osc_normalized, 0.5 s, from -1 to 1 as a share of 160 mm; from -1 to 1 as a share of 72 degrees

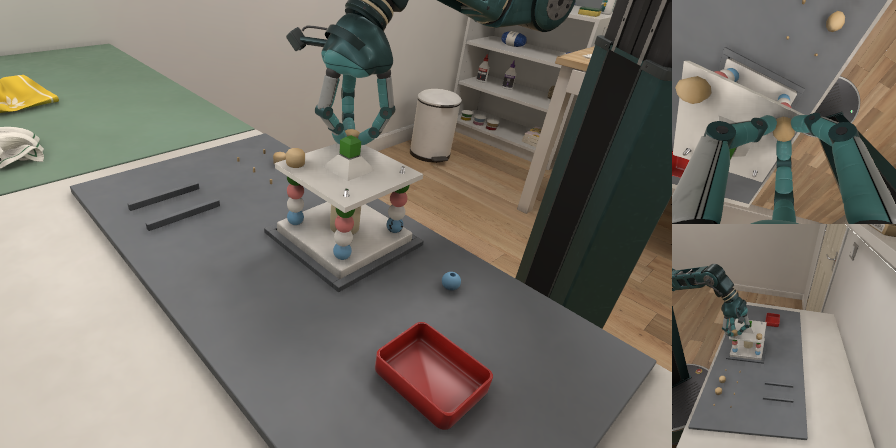R 399 182 157, 0 0 -100, -78 -63 0, 20, tips 0 -19 151, 16 9 152, -16 9 152. Base. Camera 425 835 429, -1 -83 -56, -100 -2 5

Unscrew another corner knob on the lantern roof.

[0.000, -0.002, -0.004, 0.000, -0.001, 0.297, 0.93, 0.000, 0.010, -0.007, -0.009, -0.011, -0.011, 0.017, -0.006, -0.014, 0.000, 0.000, 0.000]
